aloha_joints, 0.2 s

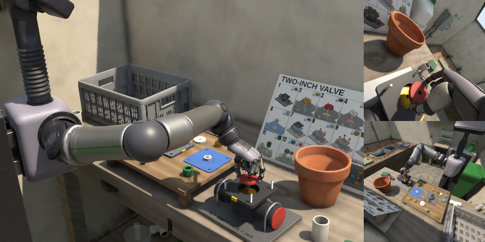R joints 145 67 32 109 69 83 -81, 481 -372 132, 0 0 -100, 46 -89 0, 30, tips 13 10 105, 13 68 105, 5 37 52, -8 36 47. Torso joints 777. Base. Camera -179 -1133 768, 47 78 -42, 85 -53 -4
[2.527, 1.163, 0.554, 1.896, 1.201, 1.446, -1.418, 0.38, 0.013, 0.010, 0.105, 0.013, 0.068, 0.105, 0.005, 0.037, 0.052, -0.008, 0.036, 0.047, 0.777, 0.000, 0.000, 0.000]

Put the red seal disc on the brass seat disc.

[2.515, 1.163, 0.549, 1.897, 1.192, 1.434, -1.408, 0.19, 0.014, 0.022, 0.103, 0.014, 0.056, 0.104, 0.005, 0.037, 0.052, -0.008, 0.036, 0.047, 0.777, 0.000, 0.000, 0.000]
